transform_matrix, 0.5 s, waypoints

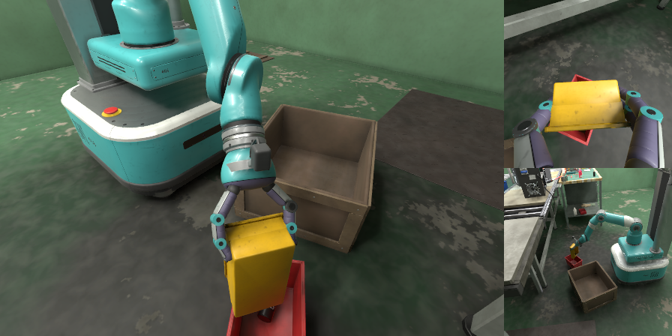R 615 -210 257, 57 -44 -69, -54 -83 8, 74, tips 0 -46 122, 10 42 123, -10 42 123. Camera 734 -357 540, -51 58 -63, 75 66 0
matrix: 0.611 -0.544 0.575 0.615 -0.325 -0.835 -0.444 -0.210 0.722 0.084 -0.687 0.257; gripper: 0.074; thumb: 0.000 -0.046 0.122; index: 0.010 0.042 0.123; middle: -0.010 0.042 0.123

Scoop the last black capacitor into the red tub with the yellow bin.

matrix: 0.389 -0.543 0.744 0.606 -0.206 -0.839 -0.504 -0.195 0.898 0.043 -0.438 0.224; gripper: 0.059; thumb: 0.000 -0.011 0.118; index: 0.010 0.015 0.120; middle: -0.010 0.017 0.119
